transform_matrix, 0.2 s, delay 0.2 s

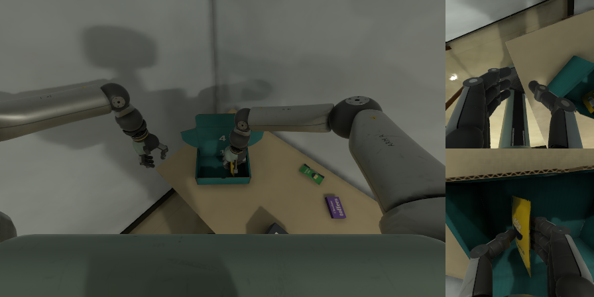R 506 -48 57, 7 6 -100, -2 100 6, 13, tips 0 -15 144, 23 16 147, 0 16 147, -23 16 147. L 478 283 149, -6 -5 -100, 41 -91 2, 30, tips 0 25 145, 23 -23 147, 0 -23 146, -23 -23 147. Base. Head 0 57. Camera 126 1 776, 54 0 -84, 0 -100 0
right matrix: -0.997 -0.024 0.070 0.506 -0.020 0.998 0.057 -0.048 -0.071 0.056 -0.996 0.057; gripper: 0.013; thumb: 0.000 -0.015 0.144; index: 0.023 0.016 0.147; middle: 0.000 0.016 0.147; ring: -0.023 0.016 0.147
left matrix: 0.911 0.407 -0.059 0.478 0.405 -0.913 -0.052 0.283 -0.075 0.023 -0.997 0.149; gripper: 0.030; thumb: 0.000 0.025 0.145; index: 0.023 -0.023 0.147; middle: 0.000 -0.023 0.146; ring: -0.023 -0.023 0.147
base: 0.000 0.000 0.000
head: 0.000 0.995

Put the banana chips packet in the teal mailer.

right matrix: -0.997 -0.023 0.071 0.506 -0.019 0.998 0.058 -0.035 -0.072 0.056 -0.996 0.051; gripper: 0.017; thumb: 0.000 -0.017 0.144; index: 0.023 0.018 0.147; middle: 0.000 0.019 0.147; ring: -0.023 0.017 0.147
left middle: 0.000 -0.024 0.146
